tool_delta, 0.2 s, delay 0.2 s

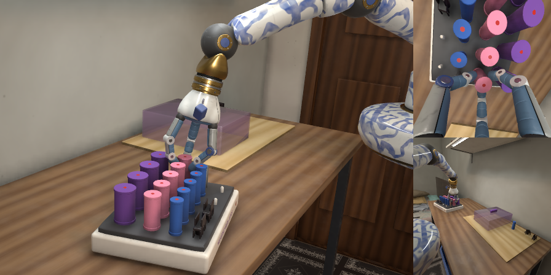R -24 348 884, -22 96 -18, -84 -10 53, 24, tips 0 -19 146, 17 10 146, -19 10 146. Base. Camera 445, 2 31 95, 100 -6 0

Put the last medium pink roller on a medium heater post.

R500500499499500500506t500496500i503501501m497502500 B500500500
